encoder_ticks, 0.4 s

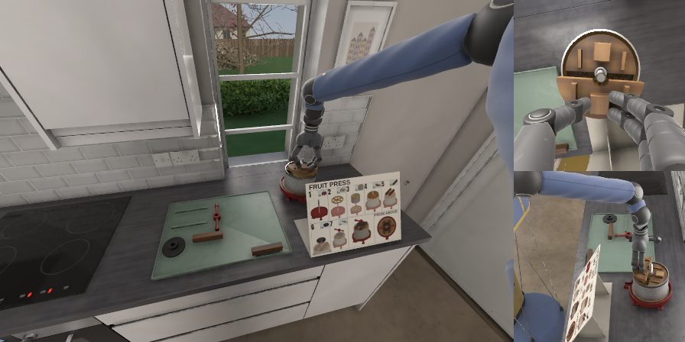R joints 122 25 -138 86 -59 30 -121, 892 -247 1126, 0 0 -100, -3 -100 0, 26, tips 0 -24 176, 15 24 178, -15 24 178. Torso joints 793. Base. Camera 147 -7 1626, 81 -1 -58, -1 -100 0
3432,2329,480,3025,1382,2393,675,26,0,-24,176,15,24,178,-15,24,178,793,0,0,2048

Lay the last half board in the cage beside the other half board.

3425,2330,487,3021,1376,2389,672,11,0,2,164,15,3,170,-15,4,170,793,0,0,2048
